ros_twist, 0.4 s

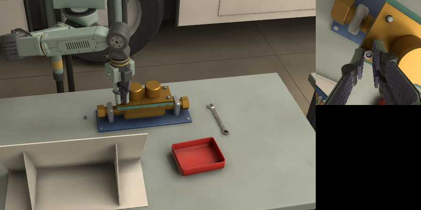R 596 169 125, 0 0 -100, -62 78 0, 12. Base. Camera 1814 242 1130, -76 3 -65, 2 100 3

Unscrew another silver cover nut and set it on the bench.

twist: {linear: {x: 0.000, y: -0.001, z: 0.032}, angular: {x: -0.01, y: 0.01, z: 0.10}}
gripper: {position: 0.007}
cmd_vel: {linear: {x: 0.000, y: 0.000}, angular: {z: 0.000}}
